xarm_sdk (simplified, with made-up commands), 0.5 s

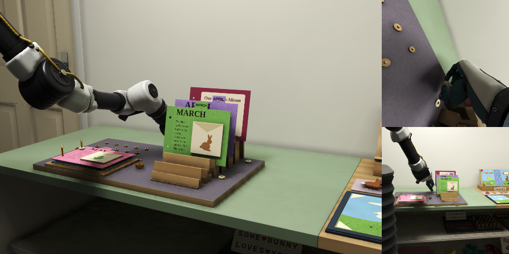R 466 -583 36, -5 -44 -90, 99 -11 0, 5, tips 18 32 107, 18 60 108, 6 43 69, -10 41 61, -21 40 55. Base. Camera -781 -878 400, 95 20 -23, 20 -98 -1
arm.set_servo_cartesian([466.1, -582.6, 36.4, 179.8, 26.4, 83.6])
arm.set_gripper_position(43)
arm.move_thumb(17.7, 32.0, 106.6)
arm.move_index(18.0, 60.2, 108.3)
arm.move_middle(6.4, 43.4, 68.7)
arm.move_ring(-9.5, 40.8, 61.3)
arm.move_little(-21.5, 40.3, 55.4)
base.move(0.0, 0.0, 0.0)

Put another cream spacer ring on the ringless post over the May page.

arm.set_servo_cartesian([466.6, -581.9, 58.8, 179.8, 26.3, 83.6])
arm.set_gripper_position(12)
arm.move_thumb(17.6, 33.4, 105.3)
arm.move_index(18.1, 56.5, 106.7)
arm.move_middle(6.3, 43.5, 69.2)
arm.move_ring(-9.6, 40.9, 61.1)
arm.move_little(-21.1, 39.8, 55.8)
